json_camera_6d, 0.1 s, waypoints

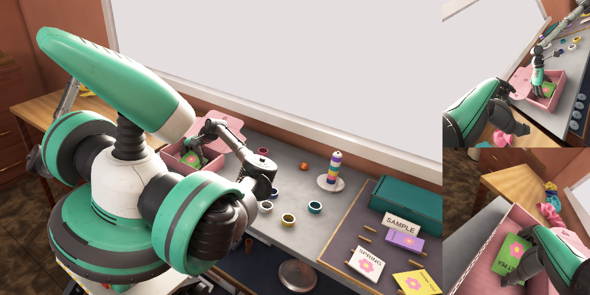R -114 53 1301, -2 82 57, -79 -36 50, 89, tips 15 -9 124, 21 96 125, 4 94 125, -13 95 122, -28 93 108. L -311 -147 1190, 25 76 60, -93 36 -7, 55, tips 15 1 125, 15 -94 126, 6 -44 75, -10 -40 66, -22 -39 59. Base. Camera 1590, 0 -83 -56
{"right": {"position": [-0.114, 0.053, 1.301], "rotation": [-0.615, 0.441, -0.654, -0.789, -0.362, 0.497], "gripper": 0.089, "thumb": [0.015, -0.009, 0.124], "index": [0.021, 0.096, 0.125], "middle": [0.004, 0.094, 0.125], "ring": [-0.013, 0.095, 0.122], "little": [-0.028, 0.093, 0.108]}, "left": {"position": [-0.311, -0.147, 1.190], "rotation": [0.276, 0.543, -0.793, -0.928, 0.365, -0.073], "gripper": 0.055, "thumb": [0.015, 0.001, 0.125], "index": [0.015, -0.094, 0.126], "middle": [0.006, -0.044, 0.075], "ring": [-0.010, -0.040, 0.066], "little": [-0.022, -0.039, 0.059]}, "base": [0.000, 0.000, 0.000]}

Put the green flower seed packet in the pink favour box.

{"right": {"position": [-0.114, 0.053, 1.301], "rotation": [-0.615, 0.441, -0.654, -0.788, -0.361, 0.498], "gripper": 0.074, "thumb": [0.015, -0.007, 0.124], "index": [0.021, 0.095, 0.125], "middle": [0.004, 0.093, 0.126], "ring": [-0.012, 0.093, 0.122], "little": [-0.028, 0.094, 0.107]}, "left": {"position": [-0.311, -0.147, 1.190], "rotation": [0.273, 0.546, -0.792, -0.930, 0.360, -0.073], "gripper": 0.054, "thumb": [0.015, 0.000, 0.125], "index": [0.015, -0.094, 0.125], "middle": [0.006, -0.044, 0.075], "ring": [-0.010, -0.040, 0.066], "little": [-0.022, -0.039, 0.059]}, "base": [0.000, -0.001, -0.001]}
